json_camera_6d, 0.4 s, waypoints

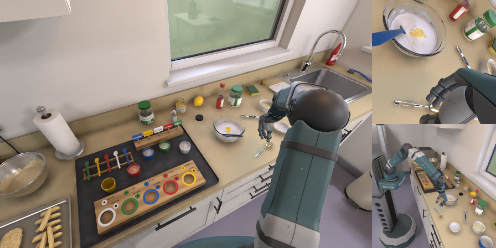R 388 67 858, 17 93 32, -9 -30 95, 24, tips 15 27 125, 24 66 125, 6 66 125. Base. Head -2 44. Camera 752, 0 -71 -70
{"arm": {"position": [0.388, 0.067, 0.858], "rotation": [-0.982, 0.187, -0.034, -0.091, -0.304, 0.948], "gripper": 0.024, "thumb": [0.015, 0.027, 0.125], "index": [0.024, 0.066, 0.125], "middle": [0.006, 0.066, 0.125]}, "base": [0.000, 0.000, 0.000], "head": [-0.028, 0.777]}

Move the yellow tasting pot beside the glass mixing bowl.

{"arm": {"position": [0.383, 0.061, 0.857], "rotation": [-0.983, 0.181, -0.029, -0.085, -0.311, 0.947], "gripper": 0.034, "thumb": [0.015, 0.018, 0.125], "index": [0.024, 0.075, 0.125], "middle": [0.006, 0.075, 0.125]}, "base": [0.000, 0.000, 0.000], "head": [-0.028, 0.776]}
